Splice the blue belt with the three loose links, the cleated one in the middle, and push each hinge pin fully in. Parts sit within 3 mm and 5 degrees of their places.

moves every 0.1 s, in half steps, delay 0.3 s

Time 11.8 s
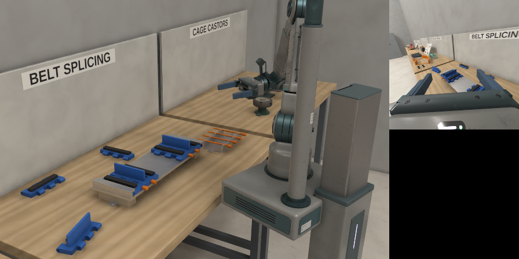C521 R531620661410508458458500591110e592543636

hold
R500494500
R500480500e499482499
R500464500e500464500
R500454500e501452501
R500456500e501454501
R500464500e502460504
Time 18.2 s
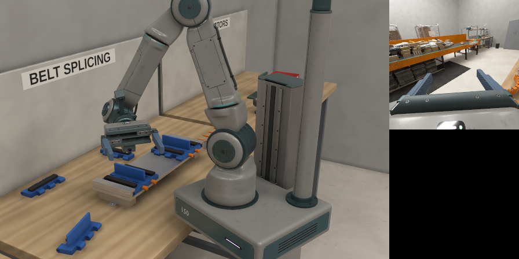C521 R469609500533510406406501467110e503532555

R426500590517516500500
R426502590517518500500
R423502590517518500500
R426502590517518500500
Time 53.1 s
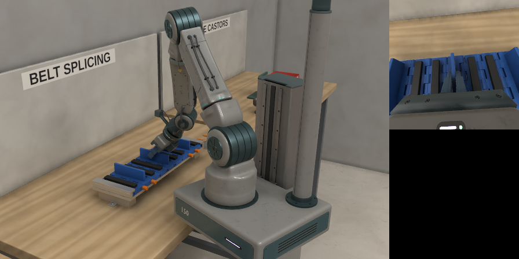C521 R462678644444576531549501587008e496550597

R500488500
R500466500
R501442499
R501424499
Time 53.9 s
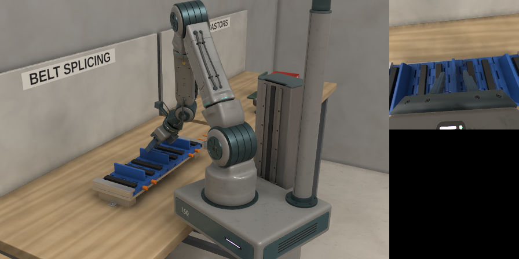C521 R462666644444576531549500587043e504541587

hold
hold
hold
B497500498
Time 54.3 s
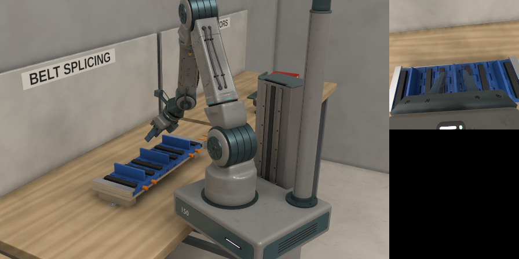C521 R462659644444576531549501587043e507538583

B489500493
B476500484
B463501475
R504500504 B451501468
B443502463
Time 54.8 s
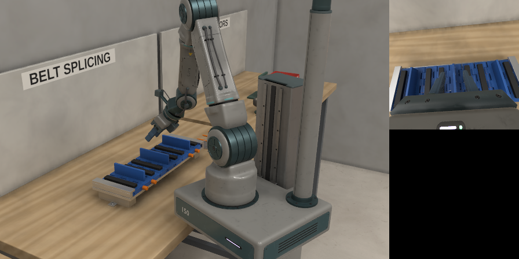C521 R465660646444576532550500587043e510538586

B436502460
B432503456
B430503457
B432503457
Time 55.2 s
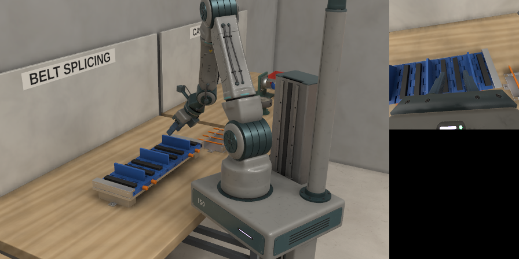C521 R490660666447576537558500582043e531538603

B436502461
B443502465
B451502470
B462501476
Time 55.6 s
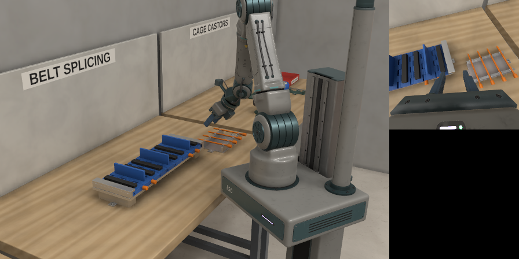C521 R526660688452576543567501574043e559538620

B474501486
R496500499 B488500494
B493500499
B489500504
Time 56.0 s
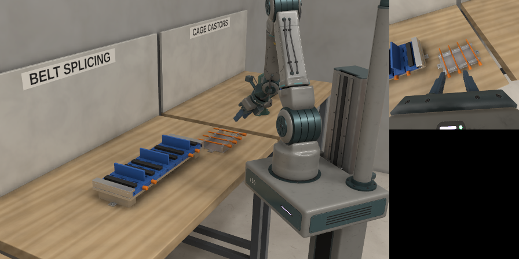C521 R552660701455576547573501568043e577538629

B477500507
B466500511
B455500514
B447499517
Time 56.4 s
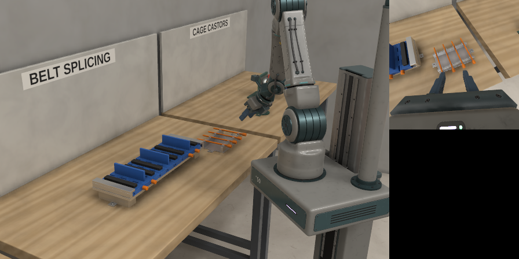C521 R555660702456576547573500568043e581538631

B439499519
B434499519
B429499519
B427499520
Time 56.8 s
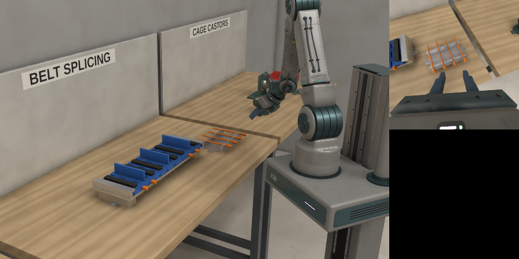C521 R569660708454576545570500571043e598538638

R499500499 B427499521
B429499520
R499500499 B432499520
B436499519
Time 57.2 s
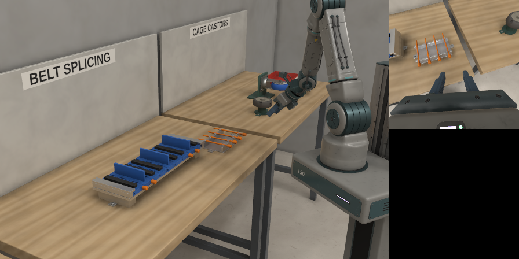C521 R589660718452576543567501575043e622538650

B442499517
R500500500 B450499515
B459499511
B469500508
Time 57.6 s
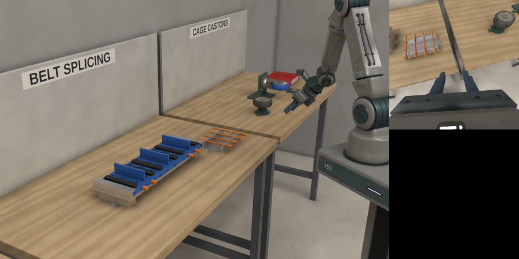C521 R607660728449576540562501578043e643538661

B480500504
B491500502
hold
hold
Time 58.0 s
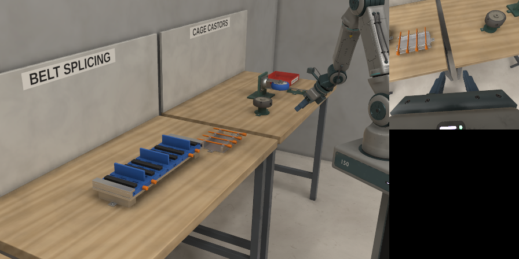C521 R617660734448576538560501580043e654538668

hold
hold
hold
hold
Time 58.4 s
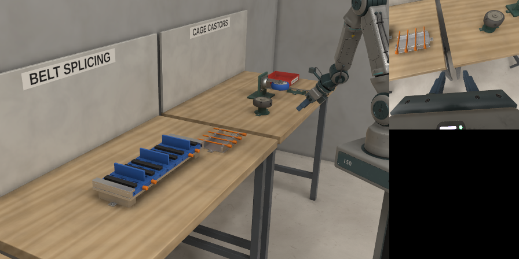C521 R617660734448576538559501580043e654538668

R481498491 B500500500
R460496481501498501500
R434494468501496501500
R420494460503496503500
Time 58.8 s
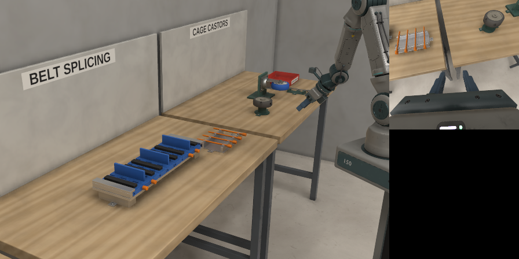C521 R618660734448576538560501580043e653538668

R407492453503496503500
R402494452503496503500
R400496452502496504500
R401500453502496504500
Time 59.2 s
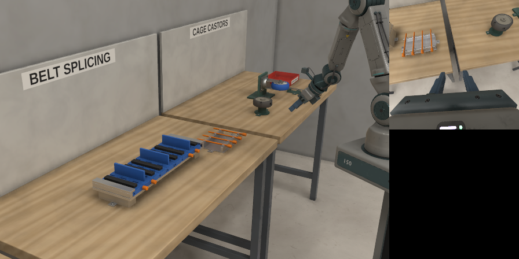C521 R604659727446575538558500582043e648537663

R401504453503494503500
R402512452503494503500
R405522455503496503500
R411530457503496503500
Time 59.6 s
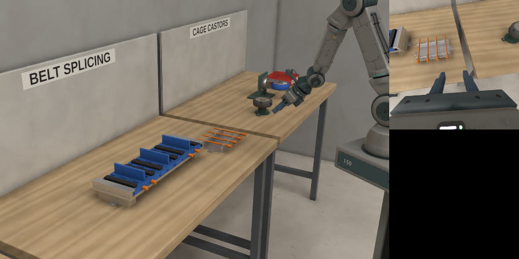C521 R584658718443573537555501583043e638539657

R415538461503496503500e411540460
R421546461e401550448
R423550463500496503500e398560436
R428552465502496504500e405566435
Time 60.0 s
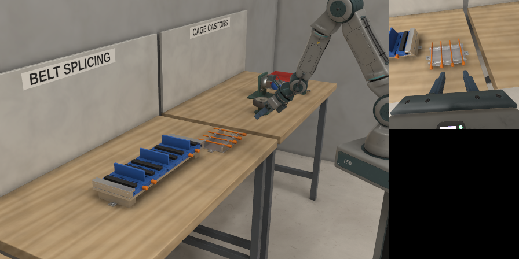C521 R565663708441572537553500585043e623545652

R435554469e413570435
R443552473503498503500e426568438
R456540480e443558449
R470528485501498501500e465540467
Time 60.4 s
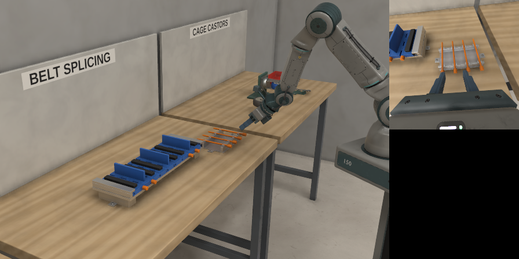C521 R550673701439571536550500586043e604557639

R486514492
hold
R500500500
hold
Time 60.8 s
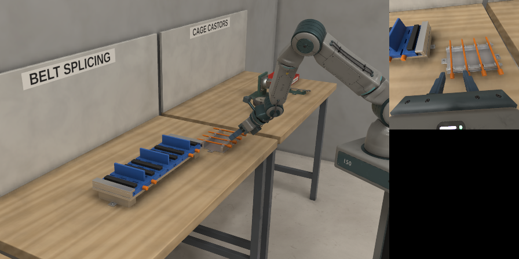C521 R541681697437570535549500587043e596566632

hold
R497514500500500500488
R496530499
R493544499
R493546499
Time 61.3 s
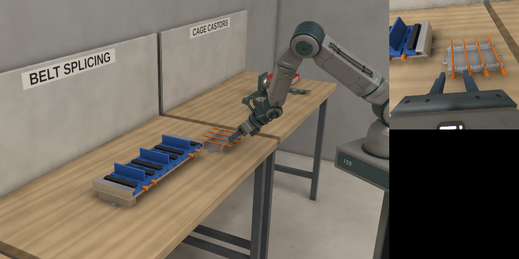C521 R541682697437569536549500587043e595567632

R496540502
R496530502
hold
R499504501
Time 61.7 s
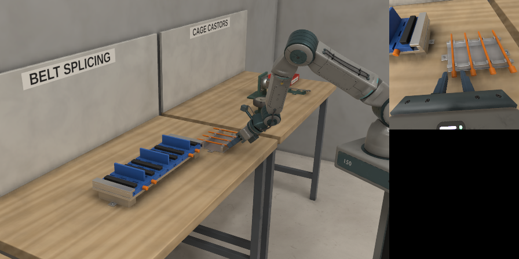C521 R540691697437570535549500587031e590575632

hold
R500500500499500499470
hold
hold
hold
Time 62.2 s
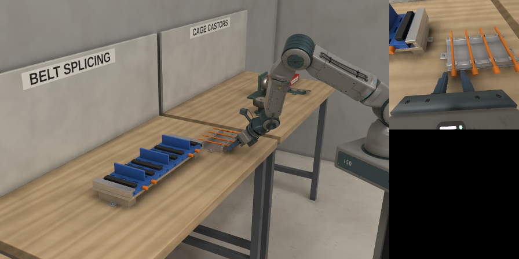C521 R539693697437569535549500587031e589577632

R500500500
hold
hold
hold
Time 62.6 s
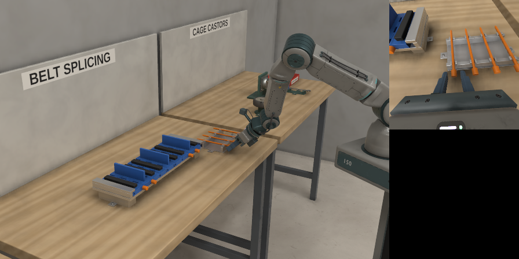C521 R539693697438570535549500587013e589576632

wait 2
R501480499
R504458493e516470480
R512438470e525456450
R521438443e529458414
R517444417e531470386
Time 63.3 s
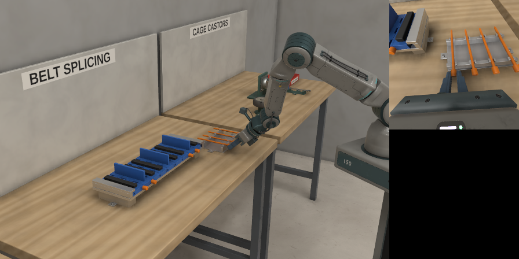C521 R539689697438570535549500587012e591573631

R510456405e530486369
R496472397e529506362
R486484393e530522363
R479494392e533534366
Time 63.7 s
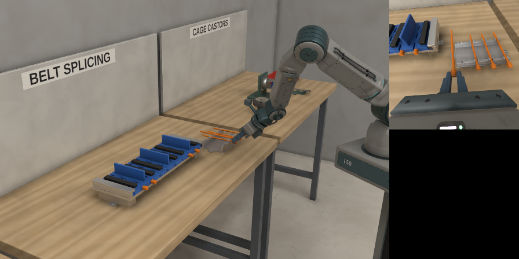C521 R543678682438570535549500587012e597567611

R477500393e537542373
R474508393e541550381
R473514395e545554391
R474522396e545562400
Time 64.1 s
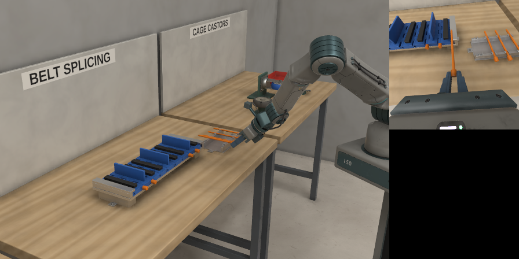C521 R539676660438570535549500587012e603572584

R476532400e541566413
R475538410e535566428
R475540424e524554451
R476532455
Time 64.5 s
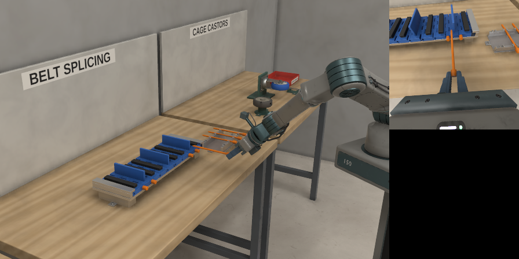C521 R534680639438570535549500587012e612584564

R475522482
R482512502
hold
hold
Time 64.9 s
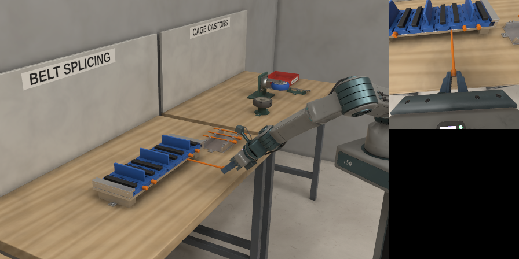C521 R529687629438570535549500587012e614592558

hold
hold
hold
hold
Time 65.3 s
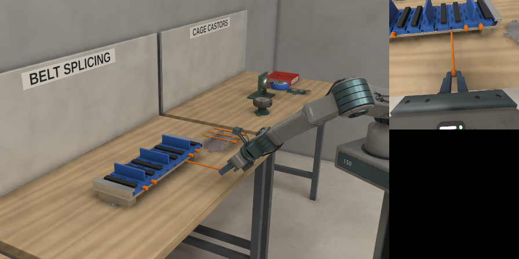C521 R528687629438570535549500587012e613593558

R495500506500498500500
R488500510499498501500
R485500513499498501500
R482498513
R476498513
R469500515
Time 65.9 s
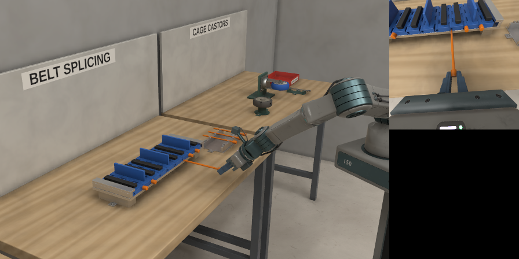C521 R526687631437570534548501588012e612593560

R460500522
R451500528
R446498531
R446500531
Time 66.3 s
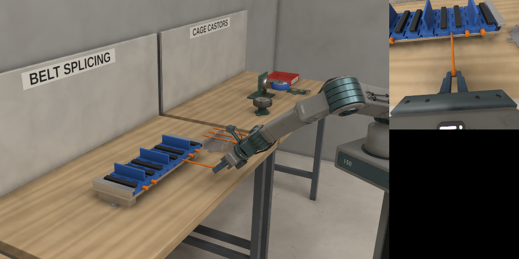C521 R520687634437570534548501588012e607593564

R444498530
R446500531
R444498533
R446500531
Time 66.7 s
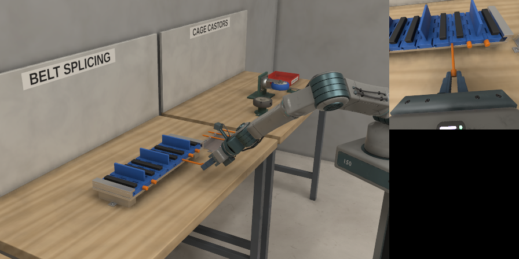C521 R509687640437570534548501588012e599592575

R448500528
R455500524
R468500519
R478498515
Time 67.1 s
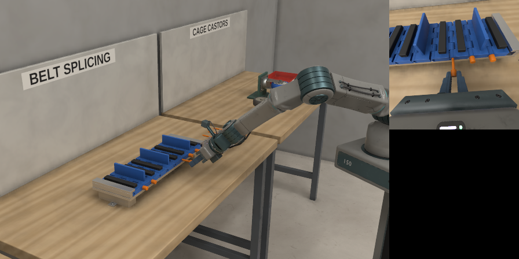C521 R498687646437570534548501588012e592591587

R490498507
hold
hold
hold
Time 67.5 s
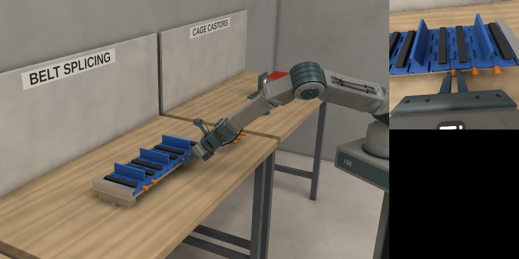C521 R493687649437570533548501588013e589590594

hold
hold
hold
R500500500500500500500
hold
hold
hold
R500500500
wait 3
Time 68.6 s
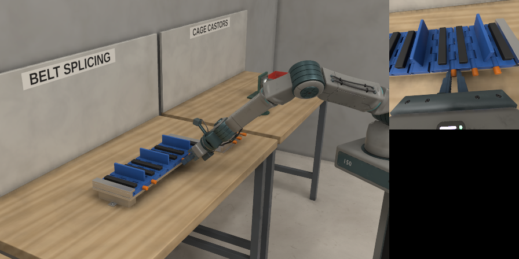C521 R493687649437570533548501588013e589590594

R500500500500500500516
hold
R500500500
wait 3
R508482497
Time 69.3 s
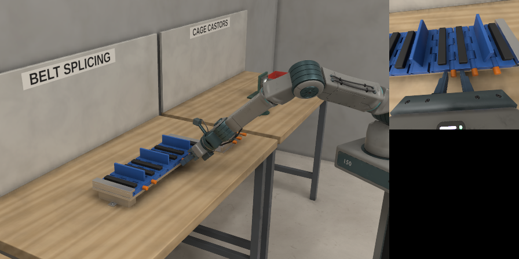C521 R493687649437570533548501588029e589590594

R518464498
R539460523
R558476555
R572488579
R575492584501500501514
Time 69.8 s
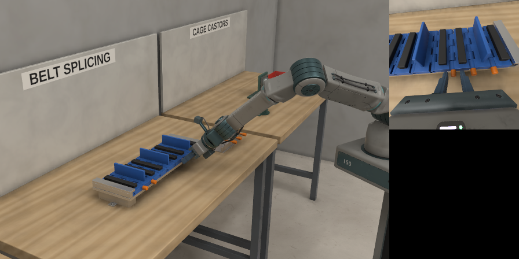C521 R496683649437570533548501588029e592585593

R577492587
R576496586501502499500
R576498586
R573498583e485512524
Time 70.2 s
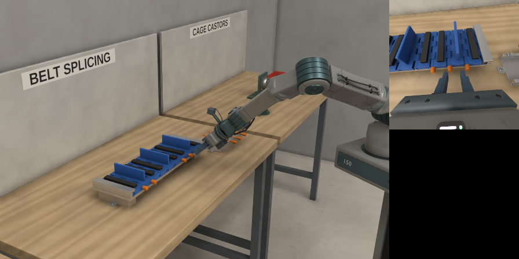C521 R510680664437570534548501588043e592587589

R573500580
R572504579
R572506579
R569508576
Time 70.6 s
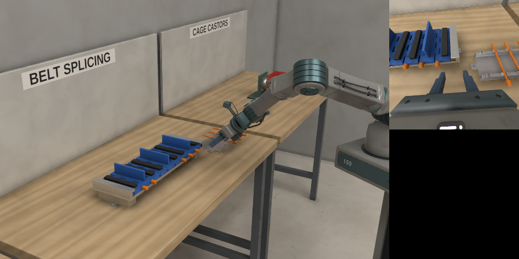C521 R525679681437570534548500587043e590589594

R564508572e477522547
R558510566e479524546
R545510551
R532506536
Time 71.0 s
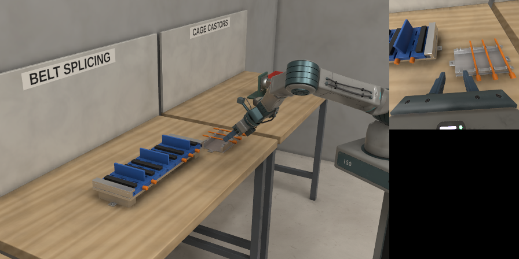C521 R539680697437570534548500587043e585591605

R516504518
R507502507
hold
hold
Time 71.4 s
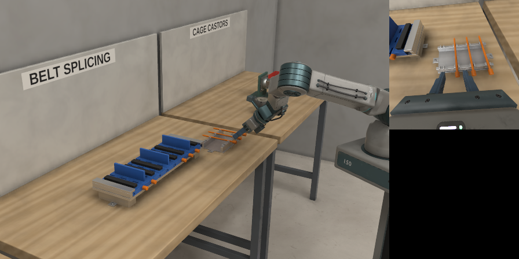C521 R548682706438570534548500587043e583594612

hold
R496512502503500500488
R492528506
R489542506500500500500
R490544507
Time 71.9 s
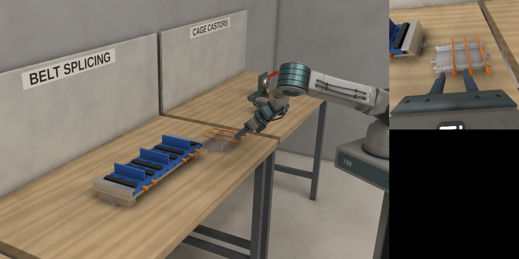C521 R548682707438570535549500587040e582595612

R492538506
R494528503e493530502
R496514502
hold
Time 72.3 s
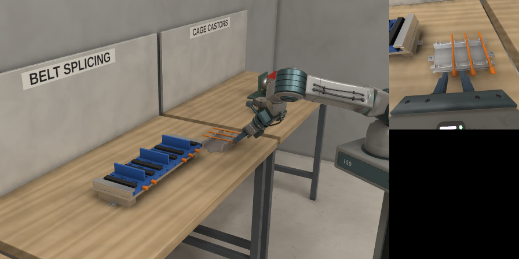C521 R546690708438570535549500587031e580601614

R500500500
R500500500500500500470
hold
hold
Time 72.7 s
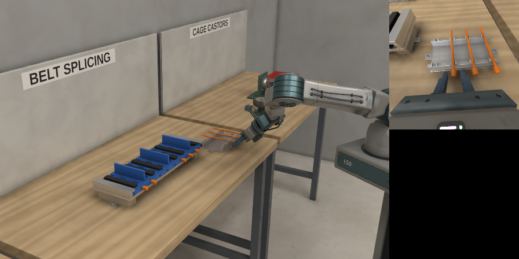C521 R546693708438570535549500587031e580604614

hold
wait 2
R500480497
R498460487
R492450459
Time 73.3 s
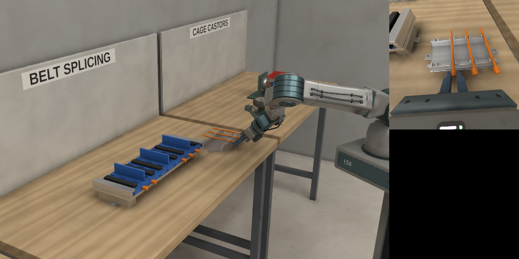C521 R545693708438570535549500587012e580604614

R487454430
R479458409e536452413
R479460400
R477462399
